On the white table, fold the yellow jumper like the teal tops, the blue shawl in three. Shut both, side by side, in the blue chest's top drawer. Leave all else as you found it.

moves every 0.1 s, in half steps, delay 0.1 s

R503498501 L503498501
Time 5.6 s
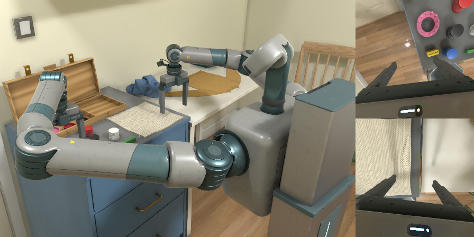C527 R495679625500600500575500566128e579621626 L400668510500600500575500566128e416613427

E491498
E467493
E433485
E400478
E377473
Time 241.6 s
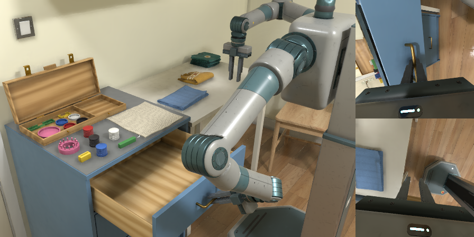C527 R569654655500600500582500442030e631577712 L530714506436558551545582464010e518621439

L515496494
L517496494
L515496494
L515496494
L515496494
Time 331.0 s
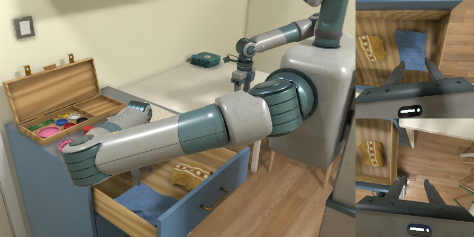C527 R569666606500600499562501578066e650579624 L469689504501600510456509410069e449610415

L507518509496462498500
L507518509499462498505
L507520509499462498500
L506522508496462498504
L506522508496464498500
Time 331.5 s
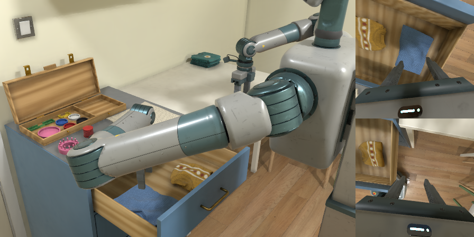C527 R569666606500600499562501578066e650579624 L470693507500600507485507401083e450615420

L507524509496464498505
L509526508496464498500e505518522
L507526509496462498505
L507526509497462500500
L507526509499462498505
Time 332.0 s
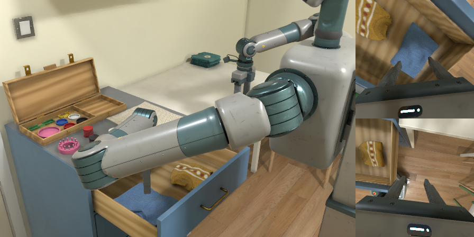C527 R569666606500600499562501578066e650579624 L472699509500600504514504401093e452620425

L506528508499462498500
L507528509496462498504
L509528511496464498500
L507528509496464498505
L507530509499464498500
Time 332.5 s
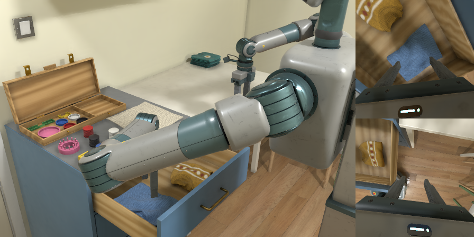C527 R569666606500600499562501578066e650579624 L473706512501600501542501409107e454626428

L507530509497462500503
L507534509498462501500
L509534511498462501504
L509538511498462501500
L507538509498464501500
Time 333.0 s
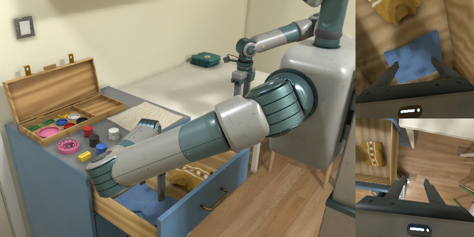C527 R569666606500600499562501578066e650579624 L475714514501600500567499426114e458632432

L506532508500470503500
L505524506501476502500
L502512503
L503506500500494500503
hold
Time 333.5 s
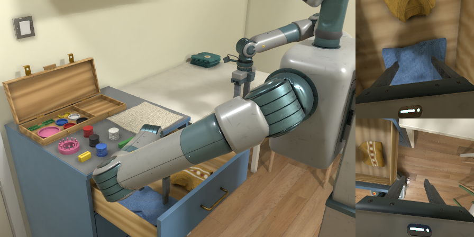C527 R569666606500600499562501578066e650579624 L476719516500600500579500438117e460636434

hold
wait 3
L499500498
L499504498
L499508498
L500512497
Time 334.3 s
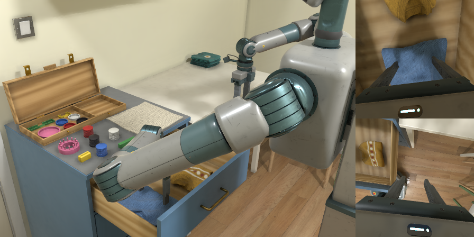C527 R569666606500600499562501578066e650579624 L476720516500600499579499438117e460637434

L500512497
L502512499
L502512499
L500512497
L499512498
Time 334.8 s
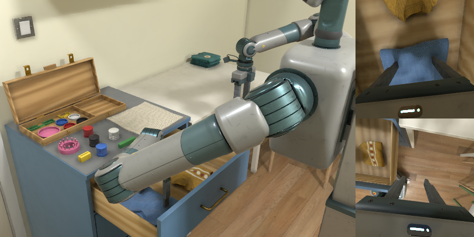C527 R569666606500600499562501578066e650579624 L476723516500600499579499438117e461638434

L499512498
L500512497
L500512497501502502497
L500512497
L500512497
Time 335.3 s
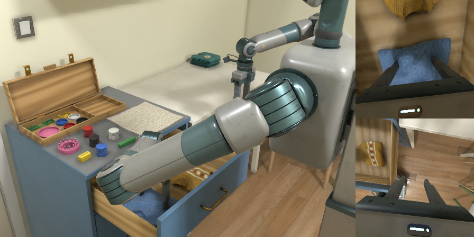C527 R569666606500600499562501578066e650579624 L476726516500600500578500438114e462639434

L500498497
hold
hold
L500500497500500500503
hold
